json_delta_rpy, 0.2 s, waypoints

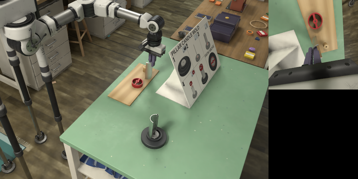R 654 403 107, 0 0 -100, -100 4 0, 5. Camera 1141 -587 935, -37 63 -68, 84 53 3

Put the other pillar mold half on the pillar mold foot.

{"arm": {"position": {"x": 0.4, "y": -0.4, "z": 23.5}, "rotation": {"roll": 0.0, "pitch": -0.1, "yaw": 0.0}, "grip": 0.00}}
